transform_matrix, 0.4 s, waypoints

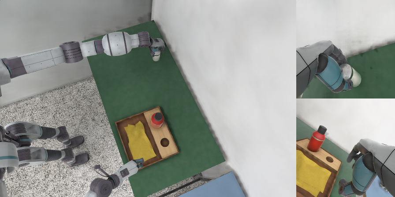R 557 -402 211, 34 2 -94, 93 9 34, 38, tips 23 18 143, 23 98 145, 9 55 92. L 995 290 136, 0 0 -100, -96 -28 0, 49, tips 21 -23 153, 30 -91 155, 5 -92 154. Base. Camera 577 -435 1387, 16 31 -94, 92 -38 4
right matrix: -0.094 0.935 0.343 0.557 0.996 0.091 0.024 -0.402 -0.009 0.344 -0.939 0.211; gripper: 0.038; thumb: 0.023 0.018 0.143; index: 0.023 0.098 0.145; middle: 0.009 0.055 0.092
left matrix: 0.276 -0.961 0.003 0.995 -0.961 -0.276 0.001 0.290 0.000 -0.003 -1.000 0.136; gripper: 0.049; thumb: 0.021 -0.023 0.153; index: 0.030 -0.091 0.155; middle: 0.005 -0.092 0.154
base: 0.000 0.000 0.000

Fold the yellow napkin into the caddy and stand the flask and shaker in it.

right matrix: -0.093 0.935 0.343 0.557 0.996 0.091 0.024 -0.403 -0.009 0.344 -0.939 0.211; gripper: 0.037; thumb: 0.022 0.018 0.143
left matrix: 0.197 -0.980 -0.007 0.930 -0.980 -0.197 -0.010 0.231 0.009 0.009 -1.000 0.139; gripper: 0.034; thumb: 0.023 -0.053 0.146; index: 0.029 -0.071 0.150; middle: 0.006 -0.081 0.152
